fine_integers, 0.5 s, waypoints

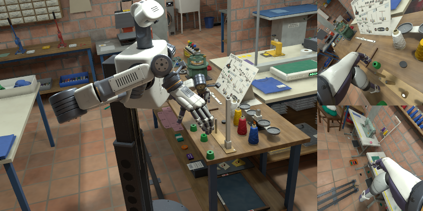R 359 -420 476, 0 -1 -100, 96 -29 0, 96, tips 15 -12 123, 21 106 124, 4 106 125, -13 107 122, -28 104 102. L 253 405 135, 0 0 -100, 1 -100 0, 84, tips 15 3 124, 24 -96 126, 6 -96 125, -10 -40 66, -21 -39 59. Base. Camera 549 -1262 976, -31 84 -44, 95 30 -10
35894,-41950,47552,25225,18664,-67,9600,1497,-1204,12307,2110,10565,12424,396,10633,12532,-1253,10669,12163,-2813,10436,10222,25292,40507,13550,-31375,-79,16,8436,1497,319,12450,2400,-9584,12568,614,-9648,12537,-1002,-4022,6619,-2149,-3937,5936,0,0,0

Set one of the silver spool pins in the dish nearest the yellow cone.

35888,-41964,47548,25226,18664,-68,9600,1492,-1201,12307,2112,10562,12425,393,10631,12533,-1256,10666,12164,-2815,10434,10224,25277,40639,10061,-31366,-212,41,6007,1505,-955,12464,2398,-8378,12580,613,-8244,12544,-1004,-4024,6583,-2120,-3922,5889,-11,17,2
